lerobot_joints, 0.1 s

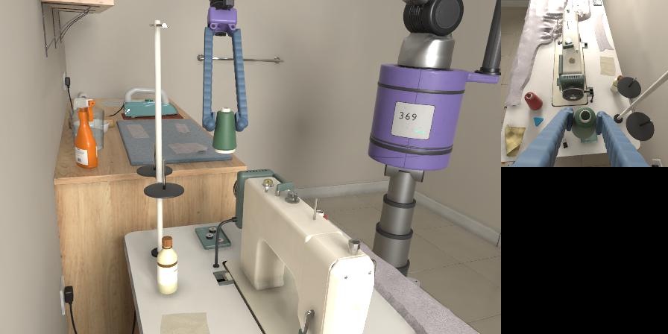R joints 48 46 97 42 42 -116, 675 -436 323, 37 26 -89, 57 -82 -1, 52. Torso joints 384. Camera 1633 52 550, -88 -37 -31, -41 91 5
{"j1.pos": 47.7, "j2.pos": 45.9, "j3.pos": 97.4, "j4.pos": 42.3, "j5.pos": 41.5, "j6.pos": -115.6, "grip.pos": 28, "t1.pos": 384.0}

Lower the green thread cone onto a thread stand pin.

{"j1.pos": 47.2, "j2.pos": 44.9, "j3.pos": 94.8, "j4.pos": 42.4, "j5.pos": 39.7, "j6.pos": -105.2, "grip.pos": 22, "t1.pos": 384.0}
